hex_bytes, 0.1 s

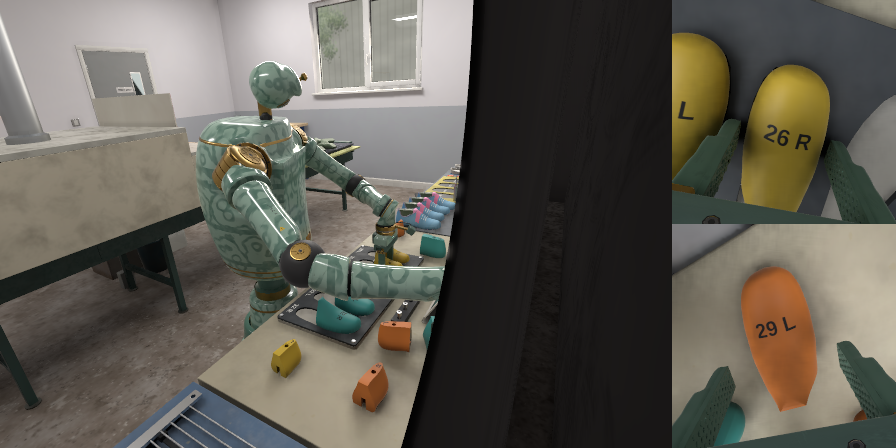R 200 555 541, 0 100 0, -72 0 -69, 81. L 141 595 1096, 0 100 1, -47 1 -88, 67. Base. Camera 625, -2 37 93, 100 6 0

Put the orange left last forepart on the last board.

7FD8058B58008008004347F27D876A800800800640800800800
